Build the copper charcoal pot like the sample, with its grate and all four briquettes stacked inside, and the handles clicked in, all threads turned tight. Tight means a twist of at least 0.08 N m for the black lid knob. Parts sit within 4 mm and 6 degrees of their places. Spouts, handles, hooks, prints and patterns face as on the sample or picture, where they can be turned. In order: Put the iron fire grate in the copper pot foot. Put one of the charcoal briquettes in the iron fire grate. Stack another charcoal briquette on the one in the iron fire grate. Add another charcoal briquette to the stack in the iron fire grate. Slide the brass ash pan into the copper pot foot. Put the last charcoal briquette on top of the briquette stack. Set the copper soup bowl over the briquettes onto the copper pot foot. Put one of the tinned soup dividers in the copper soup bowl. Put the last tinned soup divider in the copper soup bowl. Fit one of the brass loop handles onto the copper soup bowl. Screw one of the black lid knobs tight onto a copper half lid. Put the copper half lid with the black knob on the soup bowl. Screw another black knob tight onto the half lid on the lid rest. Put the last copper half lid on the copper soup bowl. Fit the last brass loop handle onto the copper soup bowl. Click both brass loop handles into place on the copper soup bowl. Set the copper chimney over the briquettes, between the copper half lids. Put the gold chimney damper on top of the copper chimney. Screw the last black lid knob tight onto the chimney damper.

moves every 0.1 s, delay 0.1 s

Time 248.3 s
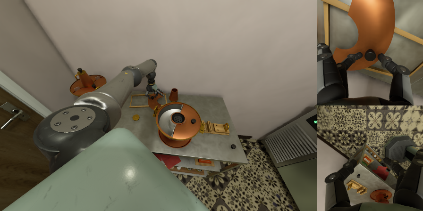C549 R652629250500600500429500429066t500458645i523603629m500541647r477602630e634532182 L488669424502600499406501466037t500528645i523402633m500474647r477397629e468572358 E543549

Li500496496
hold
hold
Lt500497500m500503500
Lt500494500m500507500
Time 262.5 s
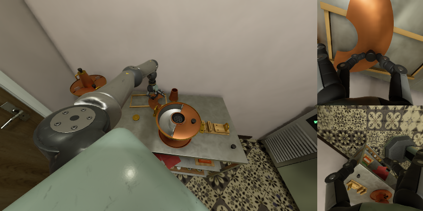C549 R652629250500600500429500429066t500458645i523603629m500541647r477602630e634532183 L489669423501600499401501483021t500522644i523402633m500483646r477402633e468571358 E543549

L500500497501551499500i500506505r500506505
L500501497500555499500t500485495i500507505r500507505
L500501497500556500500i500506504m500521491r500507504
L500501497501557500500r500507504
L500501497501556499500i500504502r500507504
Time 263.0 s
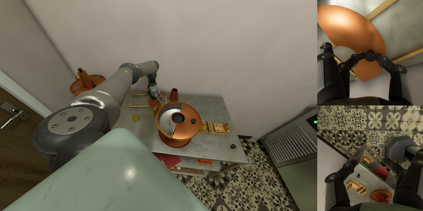C549 R652629250500600500429500429066t500458645i523603629m500541647r477602630e635532183 L489669423502600499422502562021t500521644i523410639m500483646r477410639e466569359 E543549

L500500498501555499500i500504502r500507504
L500500498501557499500i500504502r500507504
L500500498501556500500i500505503
L500500498501556500500e505499501
L500500498500556499500
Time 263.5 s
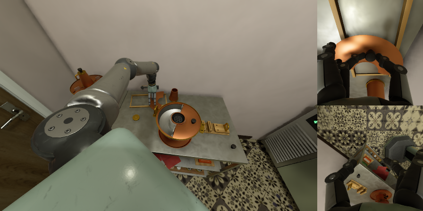C549 R652629250500600500429500429066t500458645i523603629m500541647r477602630e635532183 L489669423502600499514501599021t500521644i523416642m500483646r477420644e464563359 E543549

L499501499501555499500e505504500
L500500498501555500500e505506499
L499500498501555500500
L499500499501555500500e505502500
L499500499501556499500
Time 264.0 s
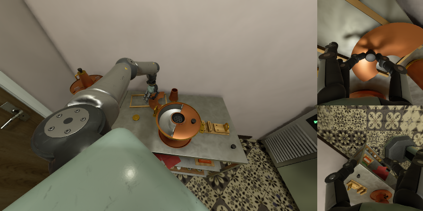C549 R652629250500600500429500429066t500458645i523603629m500541647r477602630e634532182 L489669423502600499596499529021t500521645i523419644m500483646r477421645e464563359 E543549

L499500498501555499500e503499501
L500500498501554499500
L500500498501546500500
L500500498500535500500
L499500498500520500500
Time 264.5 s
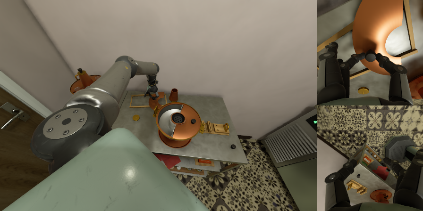C549 R652629250500600500429500429066t500458645i523603629m500541647r477602630e635532183 L489670423502600499583498445021t500521645i523419644m500483646r477421645e464561360 E543549

hold
L499500498500501499500
hold
Lt500489496m500516494
L499498498t500496499m500506498
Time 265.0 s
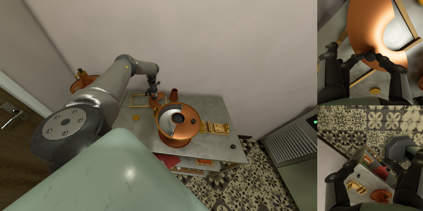C549 R652629250500600500429500429066t500458645i523603629m500541647r477602630e635532183 L489670423502600499572498430021t500521645i523419644m500483646r477421645e464560360 E543549

L499497498500497500500t500501500m500500501
L499497498500486500500m500499500
L499497498499473500500t500501500
L499498499499460500500t500501500m500500499
L499499499499450501500t500503500m500498500
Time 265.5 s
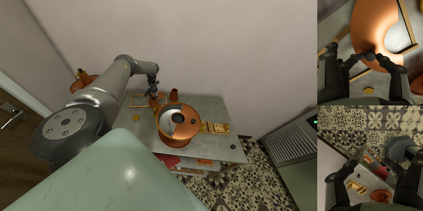C549 R652629250500600500429500429066t500458645i523603629m500541647r477602630e634532182 L489669423502600499584497446025t500523645i523419644m500480647r477421645e464561360 E543549

L499500498499447501500t500506500i500493496m500493500r500492496
L499499498500446501500t500506500i500488493r500486492
L499499498500446500500t500504500i500485490m500495500r500486492
L499499498499446500500t500501500i500487490r500489492
L499499498499446500500i500492493r500491493
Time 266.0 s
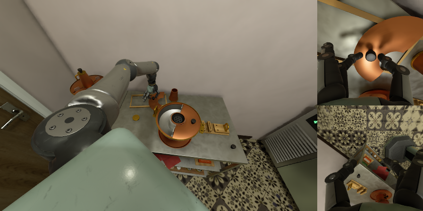C549 R652630250500600500429500429066t500458645i523603629m500541647r477602630e634532182 L489669423502600499592498540037t500529645i523408638m500474647r477410639e463566359 E543549

L500499498499446501500i500492494r500493494
L499499498499446501500i500494495r500493494
L500499498500446500500i500493494
L499499498500447500500i500497497
L499498497499447500500i500498498
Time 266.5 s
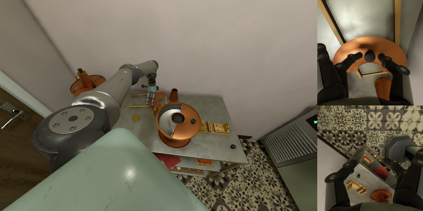C549 R652630250500600500429500429066t500458645i523603629m500541647r477602630e634532182 L489669423502600499515501599037t500529645i523399631m500474647r477399630e465571358 E543549

L500498497499446500500
L500499498499446501500
L499499498499446501500e512504497
L500498497500447500500
L498498497500447500500
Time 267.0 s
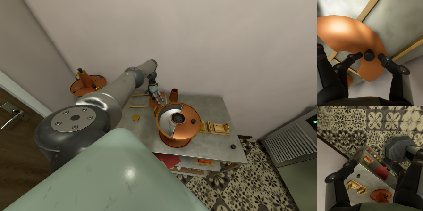C549 R652629250500600500429500429066t500458645i523603629m500541647r477602630e634532182 L489669423502600499418502557037t500529645i523398629m500474647r477398629e468573357 E543549

L498498497499448500500e508499498
L499499497499455500500
L500498498500465500500e503499500
L500499497500480500500
hold
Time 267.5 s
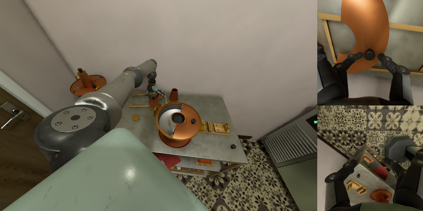C549 R652629250500600500429500429066t500458645i523603629m500541647r477602630e634532182 L489669423502600499401502484037t500529645i523397629m500474647r477398629e469573357 E543549

hold
hold
L501499496t500498500m500502500
L502500496t500495500m500505500
L501500496t500491500m500508500
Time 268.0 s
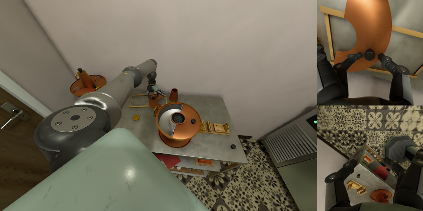C549 R652629250500600500429500429066t500458645i523603629m500541647r477602630e634532182 L490669423502600499402502479036t500528645i523397629m500474646r477398629e469573357 E543549

Lt500489500m500510500
L499500497t500493500m500505500
L500502497500502500500t500495498i500502502m500507497r500501501
L500502497500513500500t500488494i500506505m500520491r500505504
L500501497501527500500t500480491m500531484r500506505
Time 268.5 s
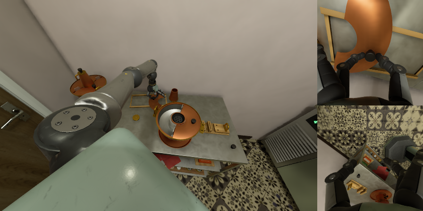C548 R652629250500600500429500429066t500458645i523603629m500541647r477602630e635532183 L490669423502600499402502482023t500522645i523398630m500481646r477398630e471573357 E543549

L500501497501540500500t500479490i500506505r500506505
L500500497500548499500t500477490i500506505m500531484r500506505e498493502
L500500497500553499500t500478491i500506505r500507505
L499500497501553500500i500507505r500507505
L499500497501553500500r500507504
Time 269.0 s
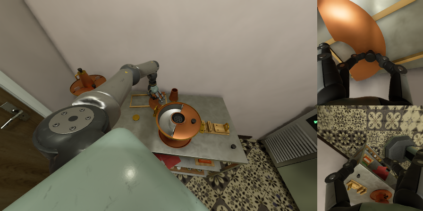C549 R652629250500600500429500429066t500458645i523603629m500541647r477602630e634532183 L490669423502600499420502559020t500521644i523407637m500482645r477408637e466569358 E543549

L499500497501553499500r500507504
L499499498500554499500i500503502r500507504
L499500498501553500500i500504502r500507504
L499499498501553500500i500503502r500507503
L499499498501553499500
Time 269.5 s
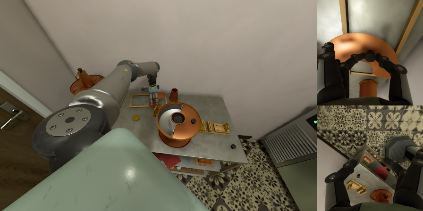C549 R652629250500600500429500429066t500458645i523603629m500541647r477602630e634532182 L490670423502600499496501600020t500521644i523413641m500482645r477417643e465566359 E543549

L499500499501552499500i500503501e504499500
L499499499501551500500i500501500r500501501e505503498
L500499499501544500500
L500500499501534500500i500503501e505503500
L500499499501519499500
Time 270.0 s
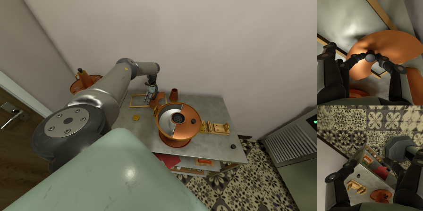C549 R652629250500600500429500429066t500458645i523603629m500541647r477602630e634532182 L490670423502600499581500558020t500521644i523416642m500482645r477422645e465564359 E543549

L499499498500506499500i500505502
Li500504502
hold
hold
L500501499
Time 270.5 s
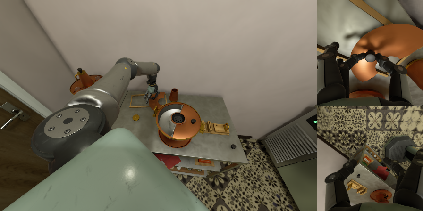C549 R652629250500600500429500429066t500458645i523603629m500541647r477602630e634532182 L490670422502600499587499549020t500521644i523422645m500483645r477422645e464564359 E543549

L500502499
L499503498
L499504498500501500500
L499504499500506500500
L499503498500511500500
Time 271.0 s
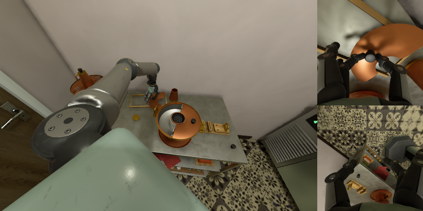C548 R652629250500600500429500429066t500458645i523603629m500541647r477602630e635532183 L490670423502600499588499548020t500521644i523422645m500482645r477422645e465564360 E543549

L499504498500513500500
L499504499500513500500
L499504498500513500500
L500504498500514500500
L500504498500514499500
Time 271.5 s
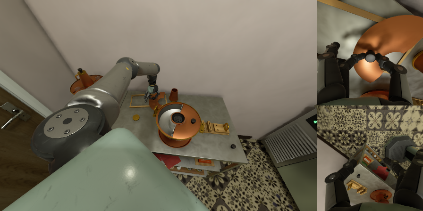C548 R652629250500600500429500429066t500458645i523603629m500541647r477602630e634532183 L490670423502600499597499526020t500521644i523422645m500482645r477422645e465563360 E543549

L500504498500514499500
L499504498500514500500
L499504498500513500500
L500504498500511500500
L500504498500508500500
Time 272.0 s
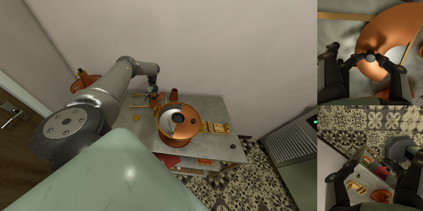C548 R652629250500600500429500429066t500458645i523603629m500541647r477602630e634532183 L490670423502600499600498502020t500521644i523422645m500482645r477422645e465562360 E543549

L500504498500505500500
L500504498500505499500
L500504498500505499500
L500504498500505500500
L500504498500505500500
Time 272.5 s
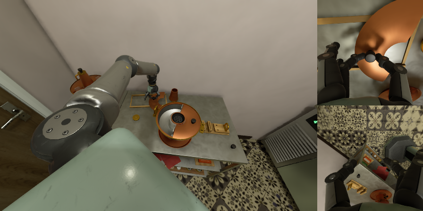C548 R652629250500600500429500429066t500458645i523603629m500541647r477602630e635532183 L490670423502600499600498494020t500521644i523422645m500482645r477422645e465561360 E543549

L500504498500506500500
L500504498499506500500
L499500499500498500500
hold
hold
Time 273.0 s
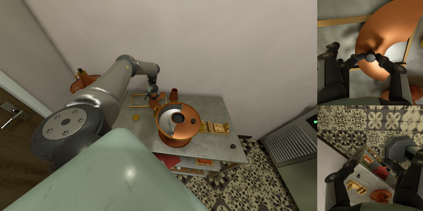C548 R652629250500600500429500429066t500458645i523603629m500541647r477602630e634532183 L490670423501600499600498491020t500521644i523422645m500483645r477422645e465561360 E543549

hold
hold
L499500500t500487495m500518493
L499499500t500499500m500502500
L499498499t500501500m500499500
L499498499e502506499
